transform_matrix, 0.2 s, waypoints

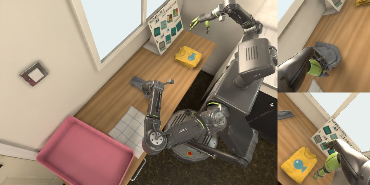R 379 -350 268, 0 -1 -100, 96 27 0, 96, tips 15 -12 123, 21 106 124, 4 106 125, -13 107 122, -28 104 102. L 417 176 90, -9 6 -99, -85 51 11, 0, tips 14 -33 125, 21 -48 125, 2 -47 125, -12 -47 122, -28 -49 109. Base. Camera 175 624 980, 30 -39 -87, -80 -60 -1
right matrix: -0.266 0.964 0.003 0.379 0.964 0.266 -0.006 -0.350 -0.007 0.001 -1.000 0.268; gripper: 0.096; thumb: 0.015 -0.012 0.123; index: 0.021 0.106 0.124; middle: 0.004 0.106 0.125; ring: -0.013 0.107 0.122; little: -0.028 0.104 0.102
left matrix: -0.516 -0.852 -0.091 0.417 -0.856 0.513 0.056 0.176 -0.001 0.107 -0.994 0.090; gripper: 0.000; thumb: 0.014 -0.033 0.125; index: 0.021 -0.048 0.125; middle: 0.002 -0.047 0.125; ring: -0.012 -0.047 0.122; little: -0.028 -0.049 0.109
base: 0.000 0.000 0.000

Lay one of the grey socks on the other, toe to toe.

right matrix: -0.266 0.964 0.002 0.379 0.964 0.266 -0.005 -0.350 -0.005 0.000 -1.000 0.267
left matrix: -0.400 -0.898 -0.183 0.447 -0.916 0.391 0.088 0.159 -0.008 0.203 -0.979 0.103; thumb: 0.020 -0.073 0.105; index: 0.019 -0.029 0.115; middle: 0.005 -0.037 0.119
